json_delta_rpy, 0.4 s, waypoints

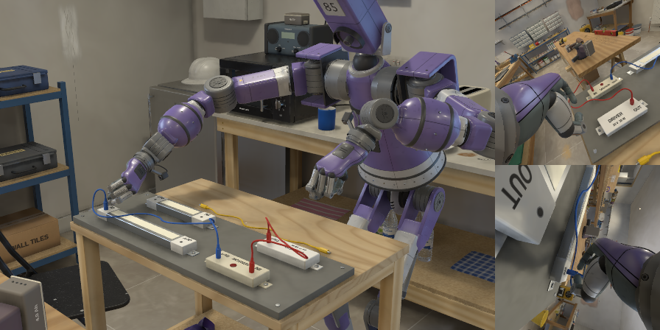R 757 -361 66, 75 -42 -51, 49 87 0, 5, tips 17 34 106, 18 63 109, 7 44 64, -10 42 57. L 580 260 186, 7 -17 -98, -100 6 -8, 12, tips 18 -28 107, 17 -66 108, 6 -43 74, -10 -40 66. Base. Camera 1595 1093 689, -65 -69 -31, -72 69 -1

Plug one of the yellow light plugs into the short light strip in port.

{"right": {"position": {"x": -33.5, "y": 33.5, "z": 56.5}, "rotation": {"roll": 6.2, "pitch": 3.9, "yaw": -3.5}, "grip": 0.24, "thumb": {"thumb_x": -1.5, "thumb_y": -16.1, "thumb_z": 1.4}, "index": {"index_x": -2.0, "index_y": 13.8, "index_z": -0.7}, "middle": {"middle_x": -1.0, "middle_y": -0.6, "middle_z": 9.8}, "ring": {"ring_x": 0.0, "ring_y": -2.1, "ring_z": 8.7}}, "left": {"position": {"x": -0.6, "y": 10.7, "z": -0.4}, "rotation": {"roll": -2.9, "pitch": 0.6, "yaw": 0.6}, "thumb": {"thumb_x": -0.8, "thumb_y": 0.0, "thumb_z": 0.2}, "index": {"index_x": 0.0, "index_y": 0.2, "index_z": -0.1}, "middle": {"middle_x": -0.3, "middle_y": -0.3, "middle_z": 0.1}, "ring": {"ring_x": 0.0, "ring_y": 0.0, "ring_z": 0.1}}, "base": {"forward": 0.1, "left": 0.4, "turn_left": 0.0}}
